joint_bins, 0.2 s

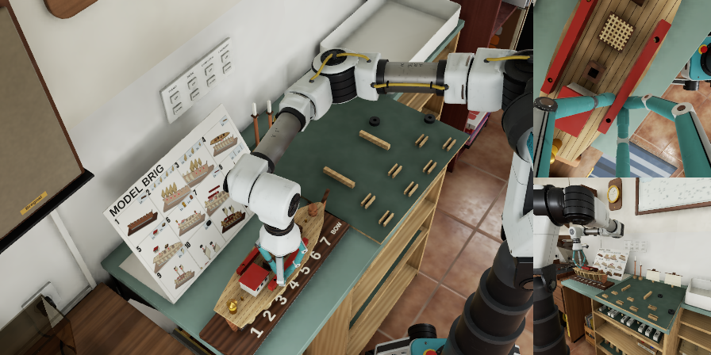R joints 80 22 -85 87 -101 93 97, 510 4 965, -1 -4 -100, -84 54 -2, 5, tips 0 -16 199, 4 4 199, -5 4 198. Torso joints 438. Base. Camera 458 686 2112, 7 -64 -76, -100 -4 -6

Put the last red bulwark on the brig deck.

127 128 128 128 127 127 130 3 128 128 128 128 128 128 128 128 128 128 128 128 128
